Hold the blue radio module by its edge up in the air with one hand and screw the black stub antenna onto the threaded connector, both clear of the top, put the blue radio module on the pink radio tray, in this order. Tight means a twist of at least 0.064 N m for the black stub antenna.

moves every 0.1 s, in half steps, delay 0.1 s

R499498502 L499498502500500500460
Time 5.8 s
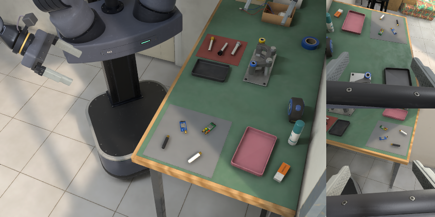C550 R432656422580559495497495400110e374565478 L570654471455559433412481543110e541571538

L488504493500500498460
L472514478501500498460
L454524464503498495500
L441530453502498493460
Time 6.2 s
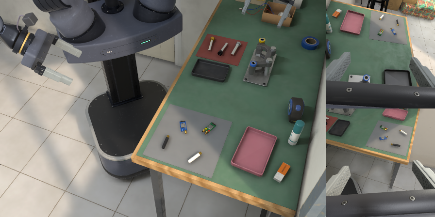C550 R432656422580559495497495400110e374565478 L564657466456560433411482542090e540570537

L433534446504498493460
L427538440504498493460
L427538438504498493470
L425538440502496493500
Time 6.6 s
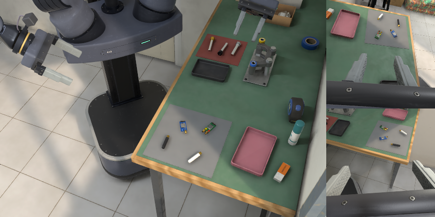C550 R432656422580559495497495400110e374565478 L551664455460564434410485541040e539570535

L425538440502496493500
L425540438504498493500
L425540436504498493500
L425538440502498493500
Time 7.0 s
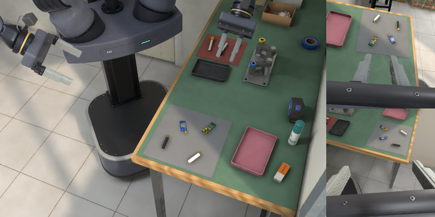C550 R432656422580559495497495400110e374565478 L536673442464567435409489539031e542572528

L425540438502498493500
L425540438504498493500
L427538438504496491500
L427540440502496491500
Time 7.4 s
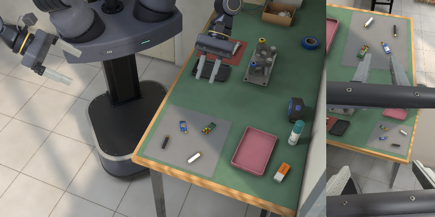C550 R431656422580559495497495400110e374565479 L520682428469571437408493537031e546578515

L425540440502498493500e581614445
L431536437503496495500e546604429
L426534434502498493500e509582411
L426540436502498493500e487574406
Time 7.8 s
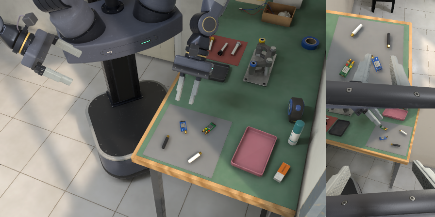C550 R432656422580559495497495400110e374565479 L504691415474574439407496535031e558597502

L441550445501498494500
L460564456501498496500
L478564468501498496500
L491554480
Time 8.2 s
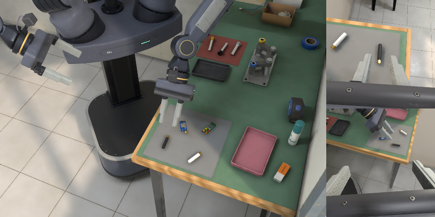C550 R431656422580559495497495400110e374565479 L493702404477576440406500534031e555613485

L496536491
hold
hold
hold
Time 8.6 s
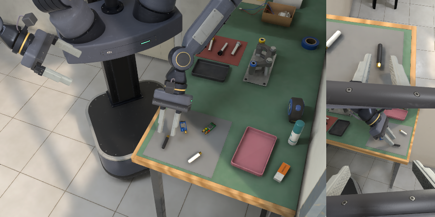C550 R431656422580559495497495400110e374565479 L492709402478577440406501534031e554621480

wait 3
L501496504
hold
L500498502
hold
hold
L500504500
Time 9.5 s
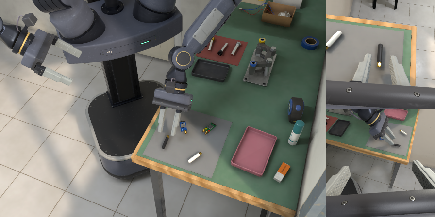C550 R431656422580559495497495400110e374565479 L492709402478577439406501534031e554620480

L500506498
L500508498
L500508498
L500508498
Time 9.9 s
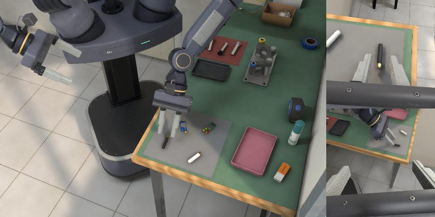C550 R431656422580559495497495400110e374565479 L492710401478577440406500534031e554621479

L500508498500498502500
L500508498
L500508498
L500508498
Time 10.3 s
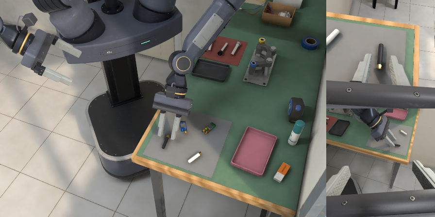C550 R431656422580559495497495400110e374565479 L492712401478577440406500533031e554624479

L500508498
L500508498
L500506498
L498506499
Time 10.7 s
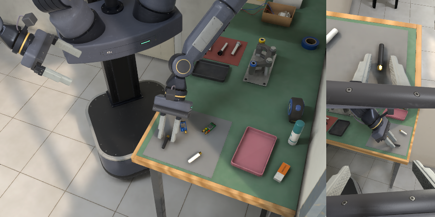C550 R431656422580559495497495400110e374565479 L492714400478577440406500533031e554625478

L498506499
L500498502
hold
hold
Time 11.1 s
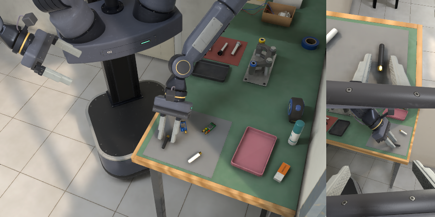C550 R431656422580559495497495400110e374565479 L492714400478577439406500533031e554626478

hold
hold
hold
L499498502500500500468
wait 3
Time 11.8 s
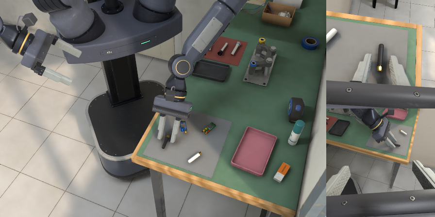C550 R431656422580559495497495400110e374565479 L492714400478577440406500533026e554626478

hold
hold
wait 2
R521504495499494496460 L500484502
R544510487496488491460 L500468502498502500500
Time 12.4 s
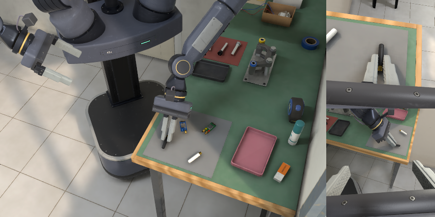C550 R431656422580559495497495400110e374565479 L492714400478577440406500533009e554626478

R563514480495484487460 L500454500496508499500
R573516478494482485500 L500446502491516496500
R582520474494480485500 L507440504486524495500
R588520472494480485460 L516440506484530496500
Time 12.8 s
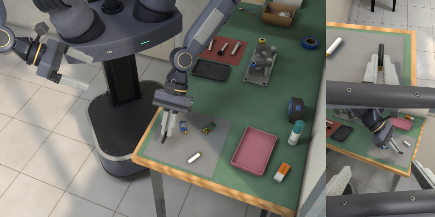C550 R444659418585552503508492401099e374570465 L492706400476575438408502539009e553618480

R590520472494480485460 L531446509483530496500
R592522471492480483460 L542454512482532494500
R587522470492480483473 L548464513482530494500
R587520470494480483500 L548462513483530496500
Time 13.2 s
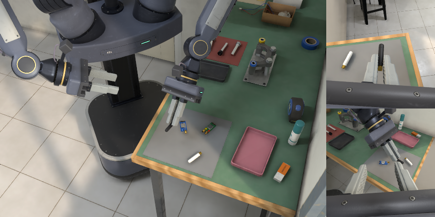C550 R462664411589543514522486403041e379581446 L498695401465568436419511557009e554605488

R587520470494480485500 L549466515484530496500
R590522472494480485500 L551464514482532494500
R588522472494480485500 L549466515482532494500
R588522472494480483500 L549466517484530496500
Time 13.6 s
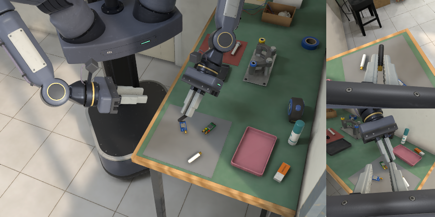C550 R484670404590532528536478409029e392599427 L510686404451561437436524573009e552595495

R586520473494480483500 L545468516486526495500
R584520479494480485500 L540470513489520497500
R578518497495484487500 L533478510493512498500
R568516516495488489500 L525484508
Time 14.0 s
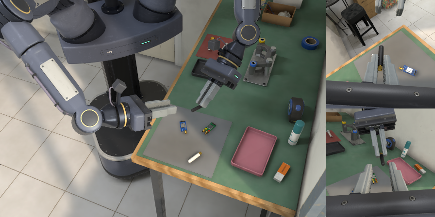C550 R500674399589524540546471416029e404612420 L518681406443557441450532580009e553594499

R553512522 L514488505
R535506518498498499500
R517502510
hold
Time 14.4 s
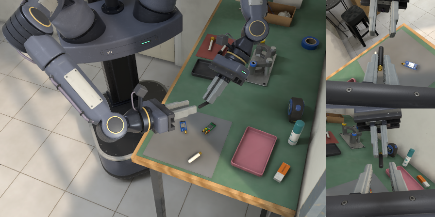C550 R512677402587521545549467420029e412619418 L522678407442557442451534581009e553593500

hold
hold
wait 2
R497496503 L496500501
hold
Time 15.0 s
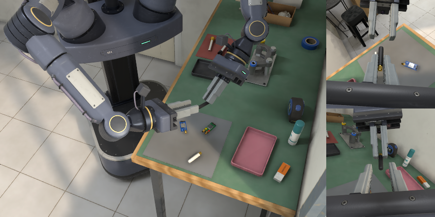C550 R513677402587521544549466420029e413619418 L522679407442557442451534581009e553593500

hold
hold
R498506500509494485500
R499514496516490473500
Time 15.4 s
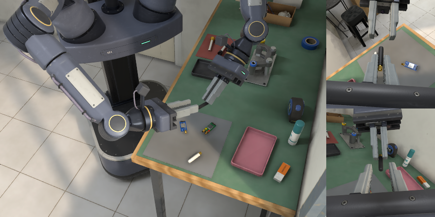C550 R513677402587517546549466420029e413622417 L522679407442557441451534581009e553593500

R499520494519488469500
R499516496518488471500
R498512499512492481500
hold
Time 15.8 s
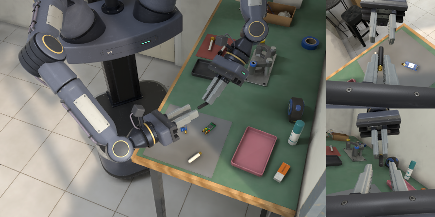C550 R513681401584496553549466420029e415637415 L522679407442557442451533581009e553593500

hold
hold
R513498509
R527496516
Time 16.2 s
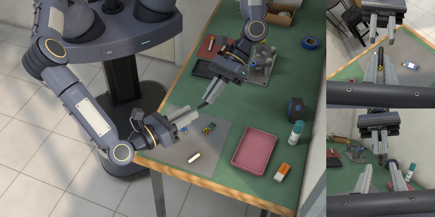C550 R513681401584494554549466419029e416641415 L522679407442557442451534581009e553593500

R532496521
R528496520500502500500
R516498515
hold
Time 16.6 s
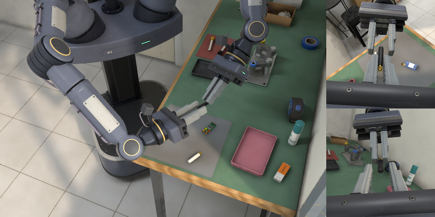C550 R519680405584494553548467419029e419640416 L522679407442557442451533581009e553593500

R499498502
R499498502500500500471
hold
hold
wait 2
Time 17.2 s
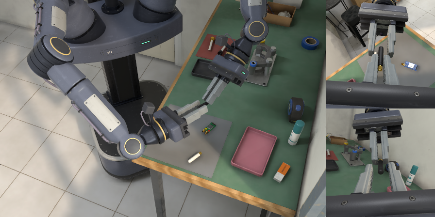C550 R519680405585494553548467419019e419640416 L522679407442557442451533581009e553593500

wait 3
L499498502500500500531
hold
hold
R498498500
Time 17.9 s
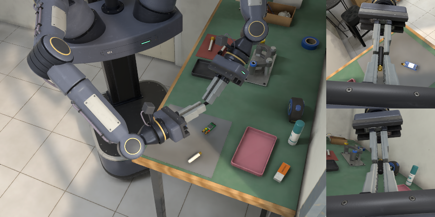C550 R519680405585494553548467419009e419640416 L522679407442557442451533581010e553593500

hold
hold
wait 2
L503496505
L511494512
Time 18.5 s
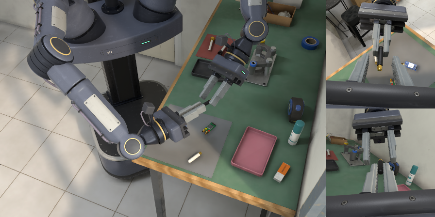C550 R519680405585494553548467419009e419640416 L522679407442557442451533581040e553593500

L521490518500494502500
L528488522505486503500
R491496498499502502500 L520494524507478504500
R477490491496502507500 L501506522509472504500
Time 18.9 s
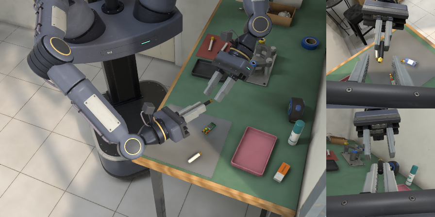C550 R519680405585494553548467419009e419640416 L526677410444557440447532579040e554591504

R458484481491504513500 L484516518512468505500
R444480475490506517500 L472522511512468505500
R433478471488508519500 L465526507512466505500
R431476470488508519500 L462530505510466506500
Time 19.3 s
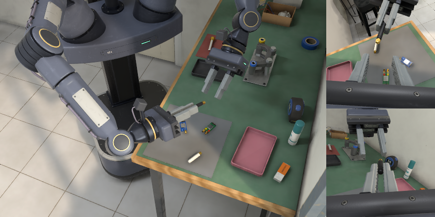C550 R512678401586504550548466419009e413631416 L524680413456560433430524567040e554588508

R442480475490506517500 L461532510512468505500
R463486482493504512500 L470526512512472505500
R475492492492502508500 L477518508509476504500
R484494496469496491500 L474516504507474504500
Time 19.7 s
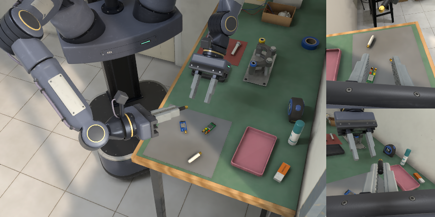C550 R500674396587518545549466419009e405619417 L517687415469565430415515551040e568606513

R491496498435486471500 L466520504509470504500
R498498499413480456500 L465526507510466506500
R498498500408478453500 L465526507510466506500
R499498502408478453500 L468530506512466505500
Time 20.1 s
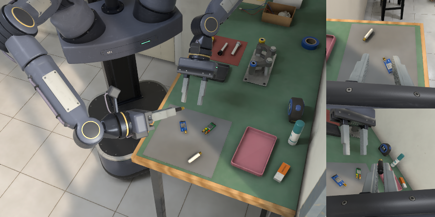C550 R499673395587521544545430444009e402619417 L511691416482568429406509533040e574625509

R499498502406478451500 L470534503512466505500
R499498502408478453500 L479540499512466505500
R499498502408478453500 L489544497512466505500
R499498502434484467500 L498544492509470504500e479546458
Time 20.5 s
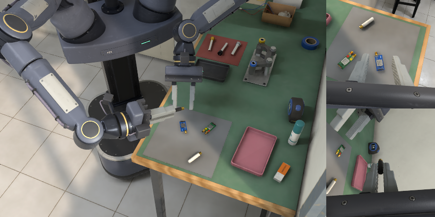C550 R498673395587520544518402510009e398623416 L505699416496574433400503509040e570635498

R500498502469492485500 L502542491509474504500e481542465
R500498502493498496500 L502534493507484502500
L501524496
L500512498
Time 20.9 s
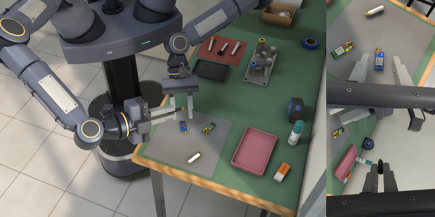C550 R499673395587520545501408539009e396625416 L505708414506578438400500491040e566643491

L500504500
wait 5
R500498502
hold
hold
hold
L500502500
